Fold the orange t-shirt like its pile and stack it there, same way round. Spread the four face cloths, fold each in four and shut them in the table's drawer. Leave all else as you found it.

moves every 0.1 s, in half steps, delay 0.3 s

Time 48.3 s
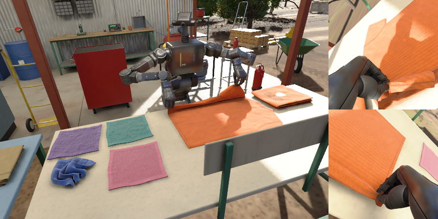C529 R504665558496599514527514405000t514536625i521551626m502551626r488546622l473549609e425620602 L624643586496599513474486596000t514460624i521450626m504451625r488453622l473451609e672618657

R493498525 L493498525e504490511 B511500500
R494500522 L494498522e507490512 B510501500
R495500519 L497498518 B508501500
R496498516 L496498516 B507500500
R496496514 L496498514 B506499500
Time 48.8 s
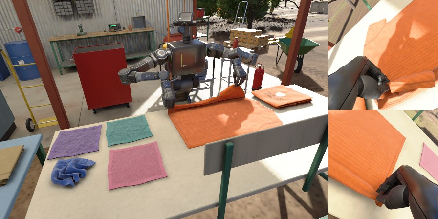C529 R504665558496599514527514405000t514536625i521551626m502551626r488546622l473549609e424618600 L624643586496599513474486596000t514460624i521450626m504451625r488453622l473451609e675617655

R497498511 L495498512 B505500500
R497500506 B503500500
L500498504
hold
hold
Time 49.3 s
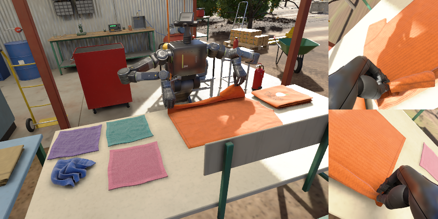C529 R504665558496599514527515405000t514536625i521551626m502551626r488546622l473549609e423617598 L624643586496599513474486596000t514460624i521450626m504451625r488453622l473451609e677616653

hold
hold
hold
hold
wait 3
R502500496503500501500 L507508480503500501500
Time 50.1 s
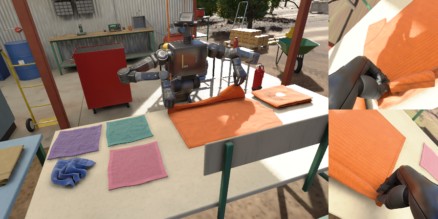C529 R503665558496599514527515405000t514536625i521551626m502551626r488546622l473549609e423617599 L624643587496599513474486596000t514460624i521450626m504451625r488453622l473451609e677616653

R504500491508500502500 L511518459508500502500
R505500488509500504500 L514526444511500503500
R504500486509502504500 L515524443510500501500
R505502488508502502500 L515524443508500502500
R505502488510500501500 L515524445508500502500
R503502489510500501500 L513528451510500501500
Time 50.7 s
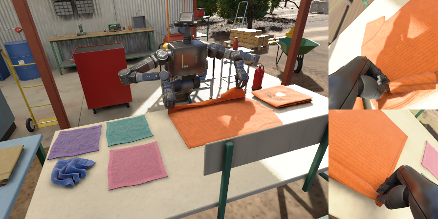C529 R504665556494598519526520406000t514536625i521551626m502551626r488546622l473549609e425619596 L626647577494598520474480594000t514460624i521450626m504451625r488453622l473451609e674619647

R504504491511500503500 L513530455510500501500t507457474
R504506491511500503500 L511534459511500503500
R504506491511500503500 L511534459509500504500
R501506490511500503500 L511536459511500503500
R502506492511500503500 L512536461510500501500
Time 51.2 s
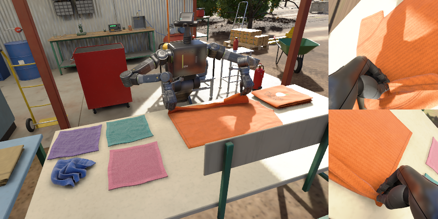C529 R505666554493596527525528407000t514536625i521551626m502551626r488546622l473549609e428621593 L630654566493596528475472593000t514459624i521449626m504451625r488453622l473451609e671622639

R502508492509500504500 L510534464510500501500
R502510492509500504500 L508534470508500502500
R502510492509500504500 L507536473508500502500
R502510492508500502500 L508534477508500502500
R502506496505500501500 L504522484
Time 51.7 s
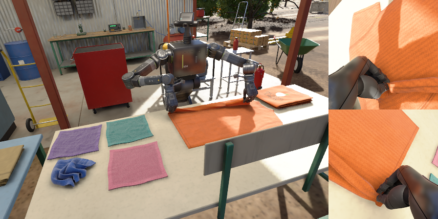C529 R506669551490592537524538411000t514536625i521551626m502550626r488546622l473549609e433623588 L632664556490592537476461589000t514458624i522449626m504451625r488453622l473451609e665625630

hold
hold
hold
hold
hold
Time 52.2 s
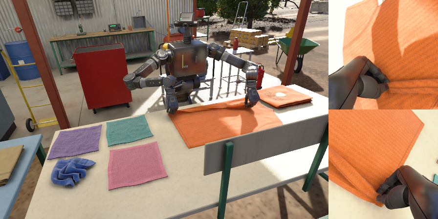C529 R506670550489591541524542413000t514536625i521551626m502550626r488546622l473549609e435624587 L633669553489591541476458587000t514458624i522449626m504451625r488453622l473451609e662627627

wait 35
Li496528485
hold
R500498500 L502500499
R500500496 L502504492
R502502492 L504510486
R502504492 L504512484
R501502495 L505508488
hold
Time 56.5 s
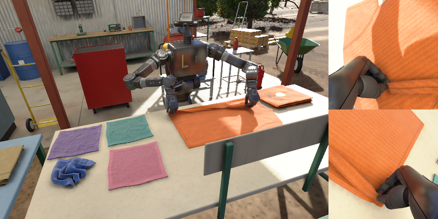C529 R506670550489591541524542412000t514536625i521551626m502550626r488546622l473549609e435624587 L633669552489591541476458588000t514457624i522448626m504451625r488453622l473451609e662627626

R501498502
hold
hold
hold
R500498500499500498500t507548473i496473486r500501500 L500498500t507460475i496527486m501512493
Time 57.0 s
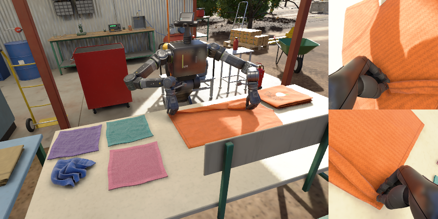C529 R506671548489591541524542412000t514536625i521551626m502550626r488546622l473549609e436625586 L634671549489591541476458588000t514457624i522448626m504451625r488453622l473451609e661627625

R502498499497500499500t505534484i498484493m503495496r499507501l498506501 L501498497497500499500t505473485i497516492m500503496r499493501l498494501
R501498497495500499500t502505497i500506500m501511500r499519501l498518501 L501498497495500499500t502501497i499495499m500487500r499484501l498482501
R501498497495500499500t500483499i499521500m501519500r500526500l499525500 L501498497492500498500t500522501i498479500m500475502r499475500l499475500
R500498496492500498500t500479500i499522500m501523500l501519499 L502498496490500499500t499528501i495476499m501480500r500481500l501479499
R502496492487500498500t500478500i499521498m501517499r501511499l501510499 L503498494489500497500t500527502i497479499m500484500r501491499
R504496491485500497500t500491500i500509499m501508500r500505499l501506499 L502498492486500496500t500511500i499492499m500494499r501494499l501495499
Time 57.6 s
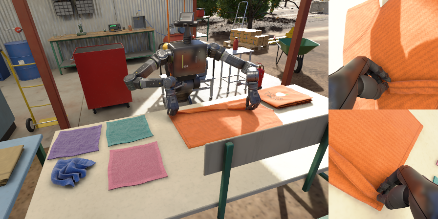C529 R507671548490592538524540411006t515538624i521557626m503560626r487563623l471565611e435625587 L634671548490592538476461589003t515460622i523443626m504439625r487438623l471435610e661628625

R504498491484500496500t500499500i500502500 L503498489484500496500t500502500
R504498491485500495500t500501500 L503498489485500497500i500501501
R503498489485500495500i500499500m500499500 L504498491486500496500t500498500e509498511
R503498489486500496500 L502498492486500496500i500501500
R503498489485500497500 L504498491484500496500
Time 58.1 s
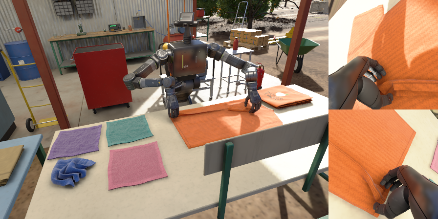C529 R507671545492596528525529408043t515518625i521576626m504576626r487575622l472577609e434625588 L635672546492596528475471592044t515483624i521424625m504425625r487425622l472423609e662628627

R504498491485500497500 L503498489484500496500
R504498491484500496500 L504498491484500496500
R504500491485500495500 L502498492486500496500
R502498492486500496500 L502498492486500496500
R501498495492500498500 L501498495
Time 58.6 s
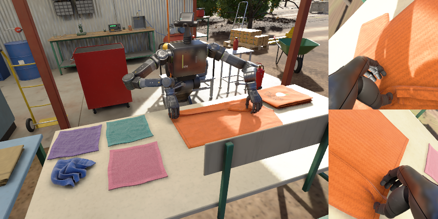C529 R508672541496599515526515405042t515518624i521575625m504575625r487576621l472578609e432625590 L636672542496599515474485595042t515482624i521425625m504425625r487424621l472423609e664629631

hold
hold
hold
R500490500495500499500 L492496518489500497500
R501482497492500498500 L485494534481500495500
R501476495492500498500 L480492546475500493500
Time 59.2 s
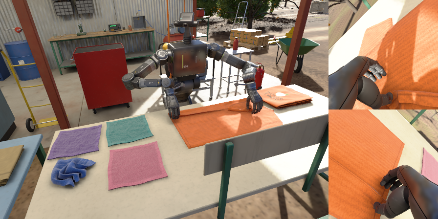C529 R509672539498600509526509404042t515518624i521575625m504575625r487576621l472578609e431626591 L637672540498600509474491596042t515482624i521425625m504425625r487424621l472423609e664630632

R501474495492500498500 L480490546474500494500
R501476495492500498500 L479492544475500493500
R503478494492500498500 L482494541478500494500
R504480491 L486502529486500496500
R504480486 L493512516
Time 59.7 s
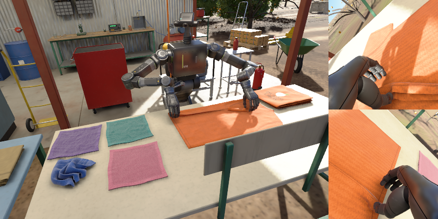C529 R509668538499600504526504404042t515518624i521575625m504575625r487576621l472578609e430625592 L633671547502600494474507596042t515482624i521425625m504425625r487424621l472423609e668632641

R504478484 L495518507
R505478481 L497516502
R507482475 L494510490
R506486471 L493504476
R507488468 L493498467
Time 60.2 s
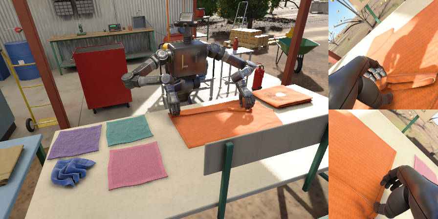C529 R510663534500600500527500404042t515518624i521575625m504575625r487576621l472578609e432624590 L630672553505598483474517595042t515482624i521425625m504425625r487424621l472423609e669634648

R507488468e517496481 L493498465e487500470
R509486467 L492498466498500501500
R507486468 L493498467
R508488470 L493498467
R508488470 L493496467
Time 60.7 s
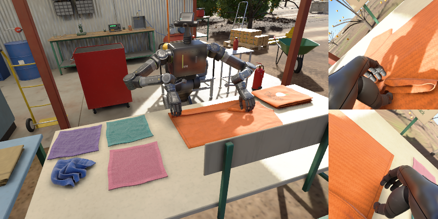C529 R512660528500600500526500404042t515518624i521575625m504575625r487576621l472578609e435624586 L629674547505599484474517595042t515482624i521425625m504425625r487424621l472423609e666635643

R507486468 L492498466
R507486468 L492498466
R507486468 L493498467
R510486469 L494498469
R508486470 L493496467
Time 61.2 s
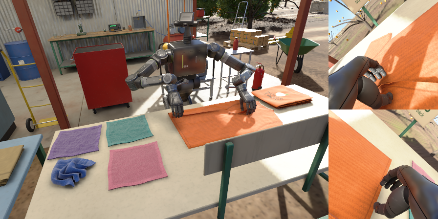C529 R514657518500600500526500404042t515518624i521575625m504575625r487576621l472578609e441624581 L627674537504599483474517595042t515482624i521425625m504425625r487424621l472423609e662637634

R508488470 L494494466500500500500
R505490469 L508478465505500501500t500500501
R506494471 L524462461508500502500
R506496471 L534448459511500503500
R506498471 L535448461511500503500
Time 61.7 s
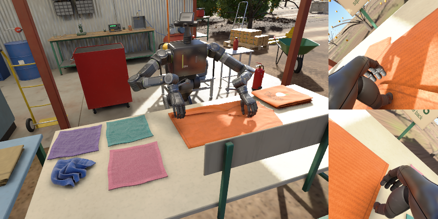C529 R516654510500600500526500404042t515518624i521575625m504575625r487576621l472578609e446624577 L626673529505599484474517595042t515482624i521425625m504425625r487424621l472423609e657636627

R506498471 L534446459511500503500
R505498472 L534448459511500503500
R505498472 L533450460511500503500
R505498472 L532452463511500503500
R504496484 L519466477
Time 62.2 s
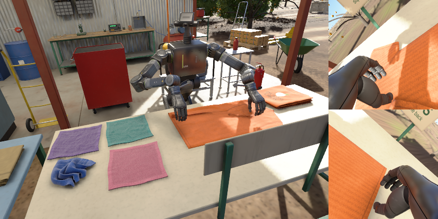C529 R517654503500600500526500404042t515518624i521575625m504575625r487576621l472578609e450624574 L633663519502600493474508596042t515482625i521425625m504425625r487424621l472423609e655629619

L508484493503500501500
hold
hold
hold
B504500500
